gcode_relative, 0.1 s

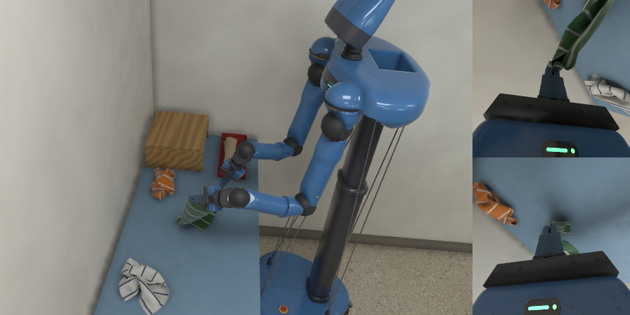R 464 36 1019, 37 -6 -93, -82 44 -36, 3. L 572 267 1123, 75 -44 -50, -15 62 -77, 2. Base. Camera 471 1508 2245, -3 -81 -59, -100 -3 9

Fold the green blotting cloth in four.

T1 G91 G1 X1.5 Y-2.8 Z8.5 A-0.3 B-1.2 C1.0 S2.6
T2 G91 G1 X-3.4 Y2.2 Z2.1 A-3.3 B1.7 C0.8 S1.6
